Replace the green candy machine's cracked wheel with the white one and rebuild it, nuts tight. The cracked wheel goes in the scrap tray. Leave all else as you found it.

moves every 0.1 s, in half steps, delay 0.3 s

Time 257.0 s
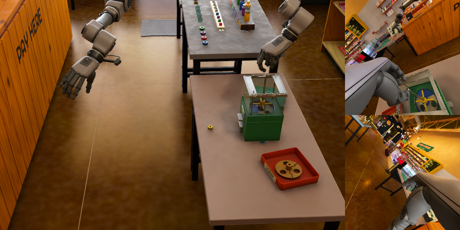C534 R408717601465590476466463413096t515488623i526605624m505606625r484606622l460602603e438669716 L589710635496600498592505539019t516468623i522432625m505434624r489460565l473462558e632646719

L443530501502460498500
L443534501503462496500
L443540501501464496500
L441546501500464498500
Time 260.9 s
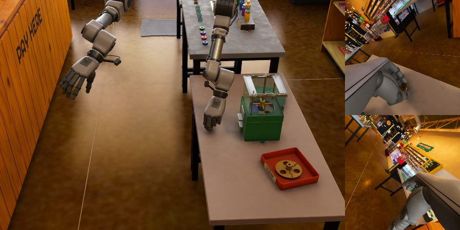C534 R408717601465590476466463413096t515488623i526605624m505606625r484606622l460602603e438669716 L537784637500600500546500589016t515469624i522438626m505438625r489460564l473462557e554679714

hold
Lr500499497l500499498
L500498500
L500486500500498500500
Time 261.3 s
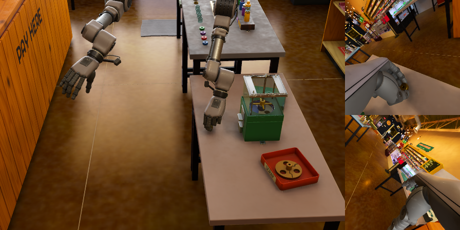C534 R408717601464590476466463413096t515488623i526605624m505606625r484606622l460602603e438669716 L537784637500600500546500589015t515469624i522439625m505438625r489460560l473462555e554679714

L501468496r500499499l500499498
L501444482502492502500
L502422462502488502500
L503416442503486505500r500499499l500499499
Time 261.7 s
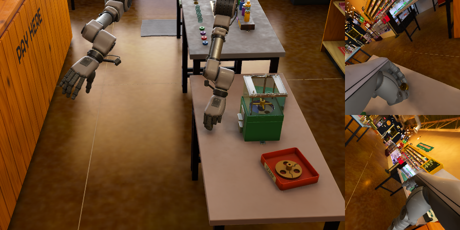C534 R408717601465590476466463413096t515488623i526605624m505606625r484606622l460602603e438669716 L537782637500600500546500589015t515469624i522439625m505438625r488459557l473461553e554679716

L505418430503484505500
L508422420501478504500
L512424421501472504500
L518426424499464504500
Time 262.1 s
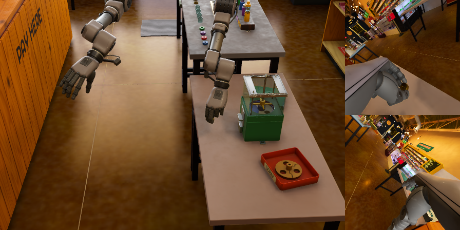C534 R408717601465590476466463413096t515488623i526605624m505606625r484606622l460602603e438669716 L537764626497600502536499593015t515469624i522439625m505438625r488457556l472460551e554680719

L522424424497456504500
L529422430497446506500
L537420441497438506500
L549420459495428503500
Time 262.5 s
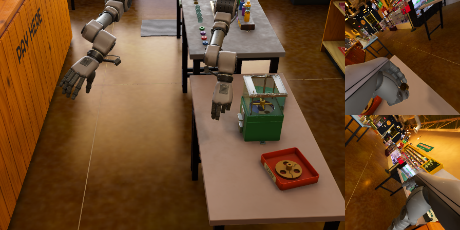C534 R408717601465590476466463413096t515488623i526605624m505606625r484606622l460602603e438669716 L540749611494600501515500599015t515469624i522439625m505438625r488457556l472460551e554678712

L559424475495418503500
L561434497497416504500
L560446515499416504500
L558458531501416504500
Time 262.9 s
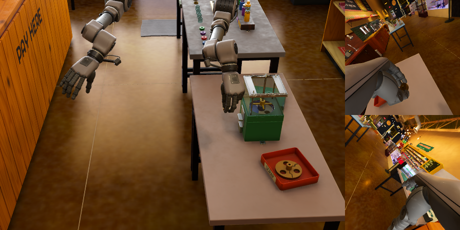C534 R408717601465590476466463413096t515488623i526605624m505606625r484606622l460602603e438669716 L549732600491599495465502594015t515469624i522439625m505438625r488457556l472460551e553676706

L554468541504416503500
L553476549506414501500
L549484550510416500500
L545494551514416498500
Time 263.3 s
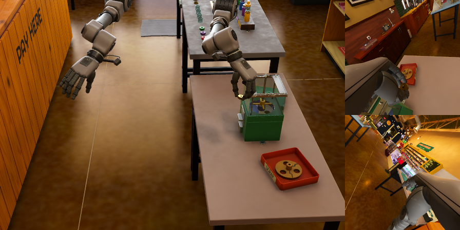C534 R408717601465590476466463413096t515488623i526605624m505606625r484606622l460602603e438669716 L563720603493599489416500554015t515469624i522439625m505438625r488457556l472460551e552676704

L539502551518422499500
L526512538516442498500
L513518522512464500500
L504514511508482499500
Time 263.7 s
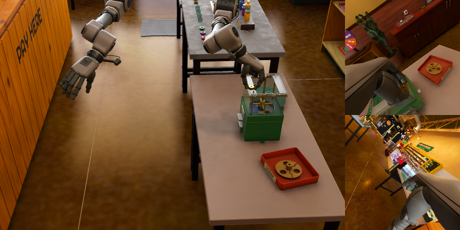C534 R408717601465590476466463413096t515488623i526605624m505606625r484606622l460602603e438669716 L573717614499600492400499495015t515469624i522439625m505438625r488457556l472460551e553674699

hold
L500502500502500500500
hold
hold
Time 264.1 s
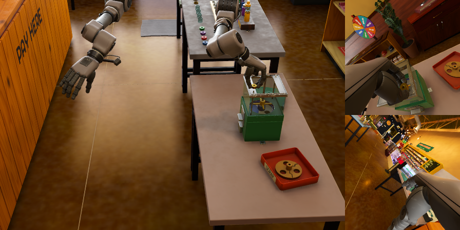C534 R408717601464590476466463413096t515488623i526605624m505606625r484606622l460602603e438669716 L576720618501600500404501471015t515469624i522439625m505438625r488457556l472460551e554671693

hold
L500506500
L500512500
L500514500
L500514500
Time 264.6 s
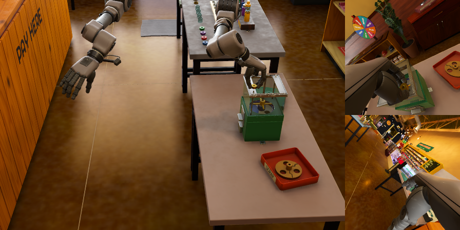C534 R408717601465590476466463413096t515488623i526605624m505606625r484606622l460602603e438669716 L576720618501600500404501471015t515469624i522439625m505438625r488457556l472460551e554671693

L500514500
L500512500
hold
hold
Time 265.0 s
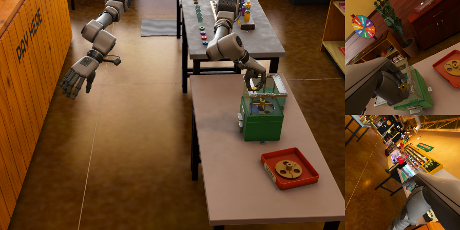C534 R408717601465590476466463413096t515488623i526605624m505606625r484606622l460602603e438669716 L576723618501600500404501471015t515469624i522439625m505438625r488457556l472460551e554671693

hold
L500500500
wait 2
L500500500498510500500
L498500500498522498500
L498500500498536498500
L500500500500550500500
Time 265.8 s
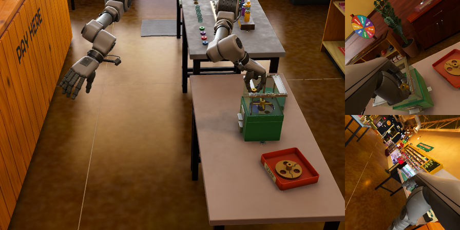C534 R408717601465590476466463413096t515488623i526605624m505606625r484606622l460602603e438669716 L576724618501600500404501471015t515469624i522439625m505438625r488457556l472460551e554671692

L500502502500570502500
L498502500498584502500
L498502502498588500500
L498502502498592500500
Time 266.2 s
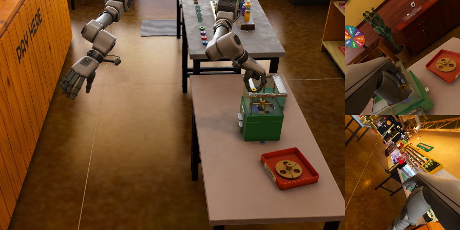C534 R408717601465590476466463413096t515488623i526605624m505606625r484606622l460602603e438669716 L576724618501600499400501498015t514469624i522439625m505438625r488457556l472460551e555674700

L500502500500590500500
L500502502500588500500t501489497i500506498m500505498
L500500500498560502500t500496499i500502499m500502499
L500500500498530502500t500501500i500499500m500499500
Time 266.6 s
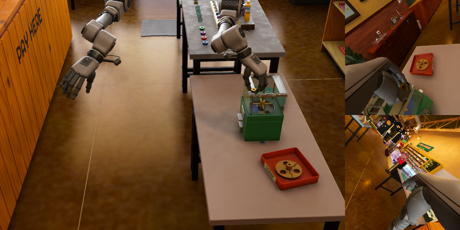C534 R408717601465590476466463413096t515488623i526605624m505606625r484606622l460602603e438669716 L576724618500600498419501559015t514469624i522439625m505438625r488457556l472460551e561680716

L500502500500514500500
L500500500500504500500i500499500m500499500
Lt500501500i500499500m500499500
Lt500503500i500497500m500497500
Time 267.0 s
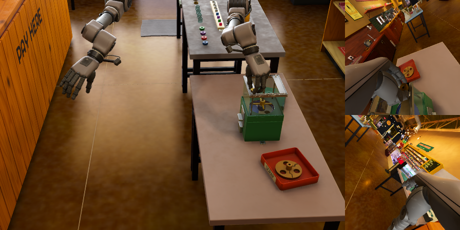C534 R408717601465590476466463413096t515488623i526605624m505606625r484606622l460602603e438669716 L576724619499600498454502589017t514470624i522438625m505437625r488457556l472460551e570681723

Lt500507500i501492500m500492500r500501503l500501502
Lm500493500r500501505l501502505
Lt501503500m500496500r500501505l501502506
Li500499500r500501505l500501505
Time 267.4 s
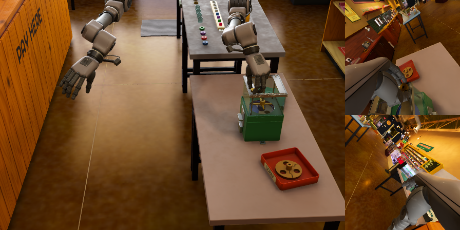C534 R408717601464590476466463413096t515488623i526605624m505606625r484606622l460602603e438669716 L576724619499600498456502590026t514474624i522434625m505433625r488458556l472460551e571680723

L500500498r500501505l500501504
L505498493502500500500r500501504
L512496488504500499500
L522498487
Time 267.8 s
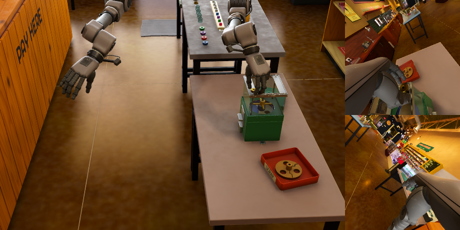C534 R408717601465590476466463413096t515488623i526605624m505606625r484606622l460602603e438669716 L576724619499600498456502590033t515477624i523429625m505429625r489459563l473462557e570680723

L530500492
L529500484500500500500
L520500473t500494500
L501498466t501493500
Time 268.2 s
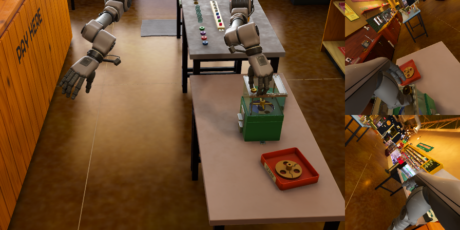C534 R408717601464590476466463413096t515488623i526605624m505606625r484606622l460602603e438669716 L579724617500600500456500590037t515482625i523429625m505429625r489460566l473463559e572680720

L485498467t503492500
L471498479t504494499
L460498494t507497500
L465502515t505502500
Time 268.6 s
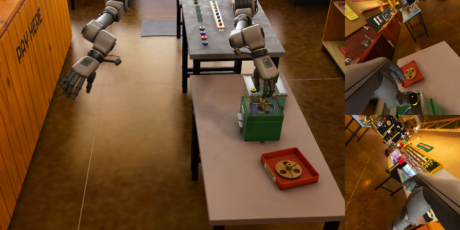C534 R408717601465590476466463413096t515488623i526605624m505606625r484606622l460602603e438669716 L582724612500600500456500590034t510478624i523429625m505429625r489460566l473463559e575679716

L481504529t503505501
L501502533t500505501
L516500529t498506501
L528500518t496505500
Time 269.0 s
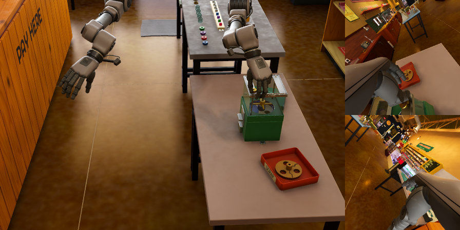C534 R408717601464590476466463413096t515488623i526605624m505606625r484606622l460602603e438669716 L575724613500600500456500590027t518472624i523429625m505429625r489460566l473463559e569680717

L536502504t495502500
L533500483t496499500
L521498471t497497500
L501496466t499495499
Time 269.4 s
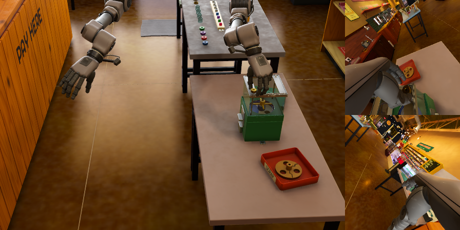C534 R408717601465590476466463413096t515488623i526605624m505606625r484606622l460602603e437669716 L579724617499600500455500590037t517481625i523429625m505429625r489460566l473463559e572680720

L485498467t502493499
L471500479t504494499
L461498492t508495500
L462498510t510501501
